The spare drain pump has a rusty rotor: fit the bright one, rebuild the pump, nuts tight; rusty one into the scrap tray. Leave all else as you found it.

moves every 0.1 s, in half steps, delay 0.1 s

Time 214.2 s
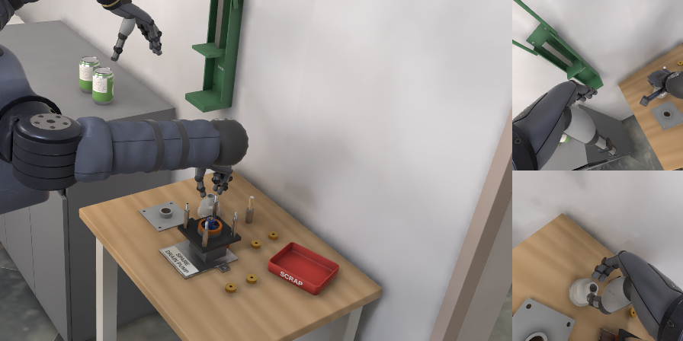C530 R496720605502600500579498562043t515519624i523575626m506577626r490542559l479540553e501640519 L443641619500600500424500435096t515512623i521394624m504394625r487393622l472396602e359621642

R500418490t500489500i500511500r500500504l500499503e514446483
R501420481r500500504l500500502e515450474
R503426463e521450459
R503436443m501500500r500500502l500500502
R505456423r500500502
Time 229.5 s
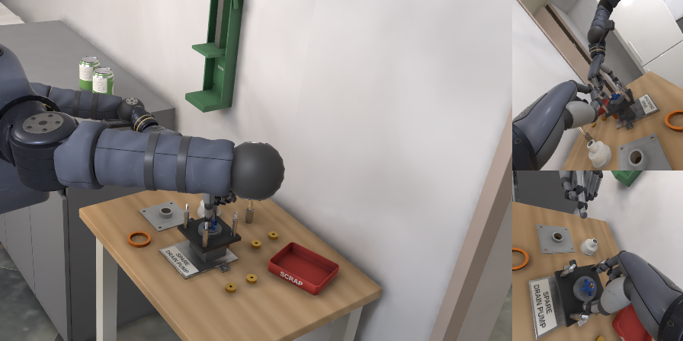C530 R498712561500600500512500599042t515509625i516590627m506543569r490540562l479539556e514627467 L471710594544576453448565556000t532422595i528394624m506460564r490462559l478463555e361681627

R499504497t500509499i500492499 L536554462
R499504497t500511500i500489500 L536548462e536522476
R499502497t500510500i500489500 L535546463e536520476
R501502498t500509500i500488500 L533544462e535520473
R500510500t500501500i500489500 L527540468e531518473
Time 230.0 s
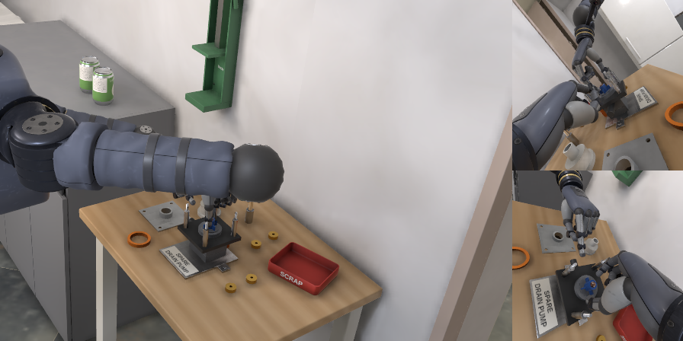C530 R498713560500600500512500599022t515523625i515576626m506543574r490540566l479539560e514627467 L482726583544576453448564556000t532422595i528394624m506460564r490462559l478463555e374690617

R498520499t500503500i500494500 L521530476e525512478
R500524500t500499500 L517522483
R500524500t501506499i501495499m500500499r500500499l500500499 L512518486
R500516500t501511498i501489498m500500497r500500497l501500497 L511516488
R498506499t501514497i501487497 L510514490
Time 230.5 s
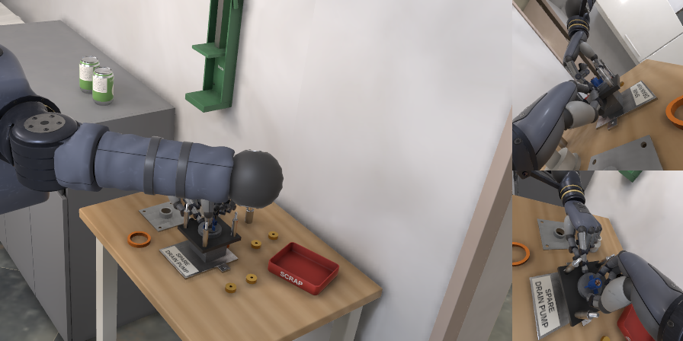C530 R498718560500600500512500599015t515526624i516568625m506543574r490540566l478539559e514631468 L486732578544577453448564556000t532422595i528394624m506460564r490462559l478463555e379693613

R498502499t499498500i499500500m500500499r500500499l501500500 L506510492i500497498
Ri499503501m500500502r500500502l500500502 Li500497497
Rt500492502 Li500497497
Rt500496501m500500502 L507506490i499498497
R504500498t500499501 Li499499498
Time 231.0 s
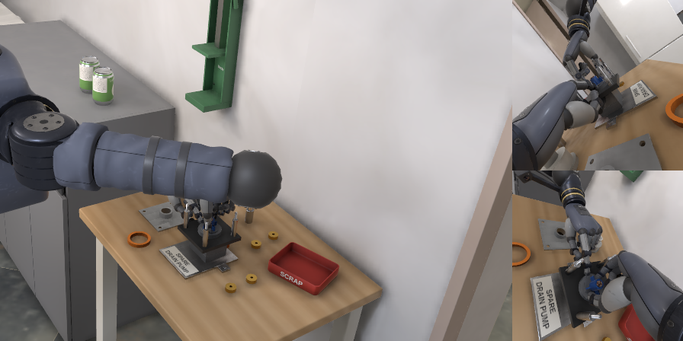C530 R498718560500600500512500599015t515526625i515568626m506543573r490540566l479539559e514631468 L487733578545575452449566555000t532422595i529390621m506460564r490462559l478463555e380694611

Rt500501500i500499500 Li499500499
Li499500499
R504500505
R504500508 L505504493
R504502505 Li500499500
Li500500501
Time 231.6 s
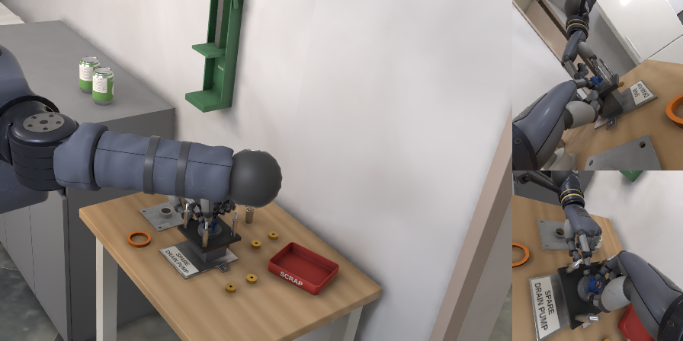C530 R498718561500600500512500599014t515526625i515568626m506543574r490540566l479539560e514631469 L487733578545575452449566555000t532422595i528390619m506460564r490462559l478463555e380694611

hold
Li500501502
hold
Li501502502
R504502498
R505502496
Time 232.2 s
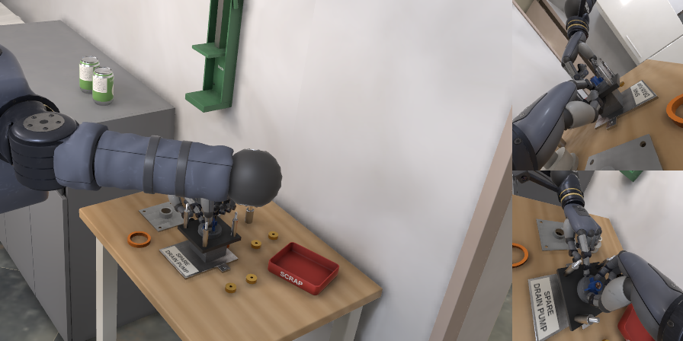C530 R498719561500600500512500599014t515526625i515568626m506543574r490540566l479539560e514631469 L487733578545575452449566555000t532422595i528390621m506460564r490462559l478463555e380694611

Li501501501
Li501500501
hold
hold
R501500498 Li501499500
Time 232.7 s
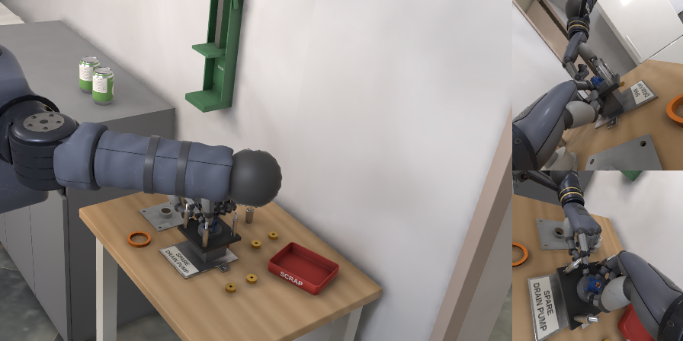C530 R499719561500600500512500599014t515526625i515568626m506543574r490540566l479539560e514631469 L487733578545575452449566555000t532422595i529391622m506460564r490462559l478463555e380694611

R500500500
hold
Li501498499
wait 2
Rt500506500i501493500 Li500499499
hold
Ri501493500 Li500498499
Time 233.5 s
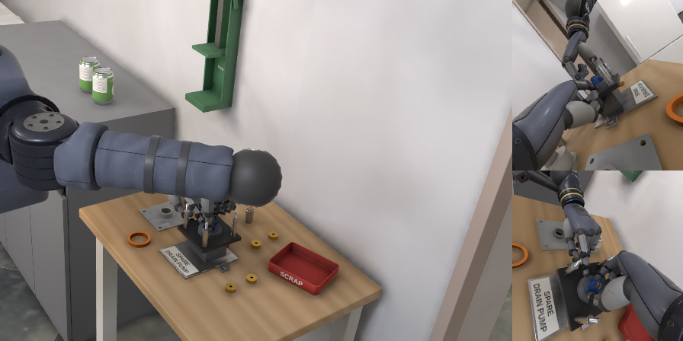C530 R498719562500600500512500599011t515528625i515565626m506543574r490540566l479539560e514631469 L487733578545575452449566555000t532422595i529390622m506460564r490462559l478463555e380694611

Rt501508498i501491497 Li500500499
R501500498t501508497i501490496m500500498r500501498l500501498
R501496498t501513496i502488496m500500497r500500497l501500497
R503488499t501513497i502488497m500500497l501500497 Li501501500
R503482499t501514496i502487496m500500497r500500497l501500498 Li501499500
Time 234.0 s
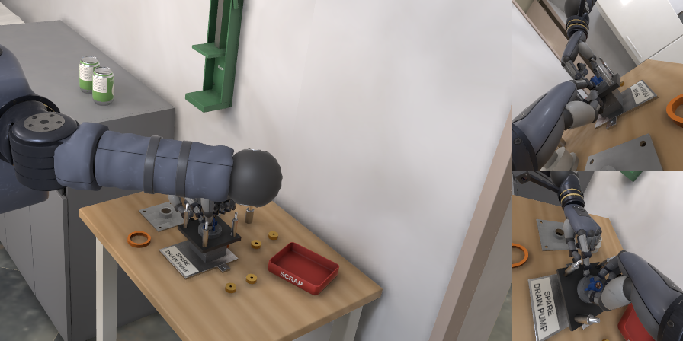C530 R498718561500600500512500599006t515531624i516561625m506543572r490540564l479539557e514631469 L487733578545575451449566555000t532422595i529390620m506460564r490462559l478463555e380694611

R501476498t501515496i502485496m500500497l500501498
R501474498t502516495i502485495m500500497r500501498
R503476499t501518494i502484494m500500497r500501498l500501498
R503476499t501518494i503483493m500500497r500501498 Li500502501
R504476498t499514496i502486495m500500497r500501497l500501498 Li501502501
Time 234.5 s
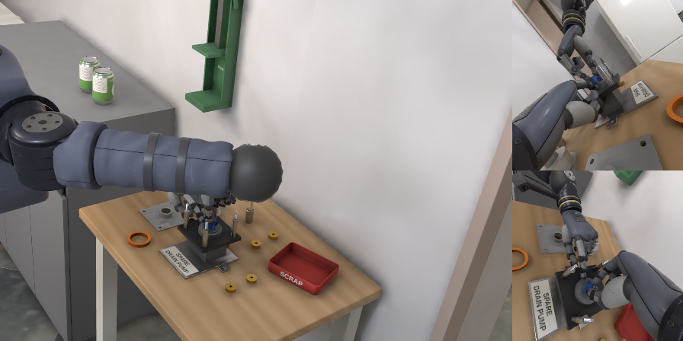C530 R498713562500600500512500599000t516538623i517553624m506543567r490541560l479540554e514629468 L487733578545575452449566555000t532422595i528390621m506460564r490462559l478463555e380694611

R502480497t499494503i498508503m499500500r500500499l501500500 Li501502501
R502482497t499493502m500500507r500499505l500499505e498480499
R501490498i499507502m500500507r500499506l500499504
Rl500500503 Li501501501
Rm500500502r500500502l500500502
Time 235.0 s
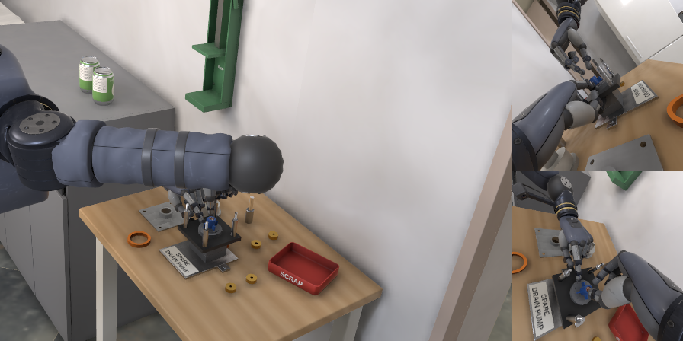C530 R498708562500600500512500599002t515534624i516559626m506543572r490540564l478540558e514624468 L487733578545575452449566555000t532422595i529391621m506460564r490462559l478463555e380694611

Rm500500502r500500502
R502500497
Li501500500
Rl501499501 L501500498500500500500
hold
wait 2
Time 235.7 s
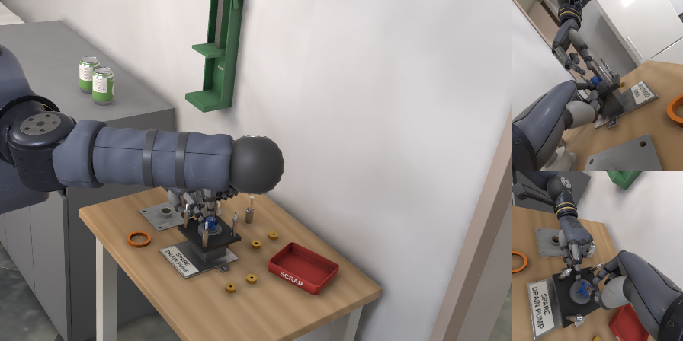C530 R499708561500600500512500599003t515534624i516559626m506543574r490540566l479539560e514624467 L487733578545574451449567554000t532422595i529392622m506460564r490462559l478463555e380694611

hold
R499514502500506500500t500497500i499503500 L505504496505500503500i500499499
R501530503500512500500t500492500i499508500 L507508493507500505500
R502536501500510500500 Li500499500
R503534499 L506508492i499500500
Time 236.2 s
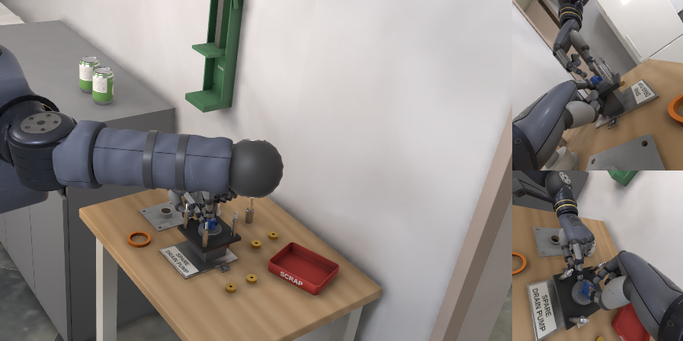C530 R498712562500600500517500598010t515529624i515564626m506543574r490540566l479539560e514629469 L487733579545576452448565555000t532422595i529390621m506460564r490462559l478463555e380694611

R504528498
R504520498
R502510497 L506506492505500503500i499501501
Li499502501
hold
